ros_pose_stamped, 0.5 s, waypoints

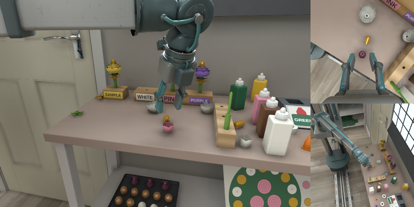R 659 427 881, -20 28 -94, 81 59 0, 40. Base. Camera 737 -37 1077, -22 90 -38, 97 23 -1
pose: {position: {x: 0.6589, y: 0.4274, z: 0.8807}, orientation: {x: -0.446, y: -0.878, z: -0.080, w: 0.154}}
gripper: {position: 0.0399}
base: {forward: 0.0000, left: 0.0000, turn_left: 0.000}

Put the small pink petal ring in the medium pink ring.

pose: {position: {x: 0.6589, y: 0.4275, z: 0.8357}, orientation: {x: -0.446, y: -0.878, z: -0.079, w: 0.153}}
base: {forward: -0.0001, left: 0.0000, turn_left: 0.000}
